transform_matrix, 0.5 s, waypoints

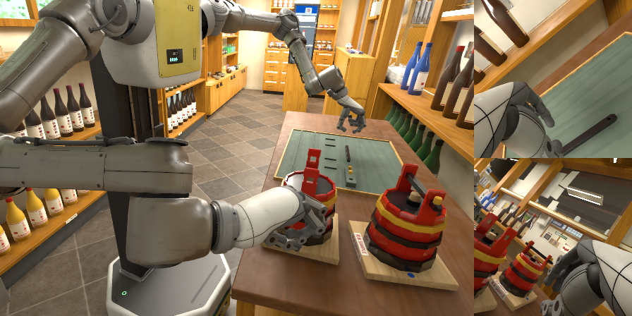R 603 -370 970, 46 47 -75, 53 53 66, 21, tips 16 32 134, 26 69 136, 7 69 136, -11 43 71. L 627 429 899, -1 0 -100, -99 -13 1, 11, tips 17 -31 122, 18 -70 124, 7 -47 80, -11 -44 71. Base. Camera 642 -735 1267, -36 83 -43, 91 42 4
right matrix: -0.711 0.529 0.463 0.603 0.703 0.535 0.469 -0.370 0.000 0.659 -0.752 0.970; gripper: 0.021; thumb: 0.016 0.032 0.134; index: 0.026 0.069 0.136; middle: 0.007 0.069 0.136; ring: -0.011 0.043 0.071
left matrix: 0.125 -0.992 -0.006 0.627 -0.992 -0.125 -0.001 0.429 0.000 0.006 -1.000 0.899; gripper: 0.011; thumb: 0.017 -0.031 0.122; index: 0.018 -0.070 0.124; middle: 0.007 -0.047 0.080; ring: -0.011 -0.044 0.071
base: 0.000 0.000 0.000

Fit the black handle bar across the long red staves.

right matrix: -0.711 0.529 0.463 0.602 0.703 0.534 0.469 -0.371 0.001 0.659 -0.752 0.970; thumb: 0.015 0.032 0.134; ring: -0.011 0.043 0.072
left matrix: 0.129 -0.992 -0.001 0.630 -0.992 -0.129 0.001 0.470 -0.001 0.001 -1.000 0.847; thumb: 0.016 -0.031 0.122; index: 0.017 -0.070 0.124; middle: 0.007 -0.047 0.081; ring: -0.011 -0.044 0.070
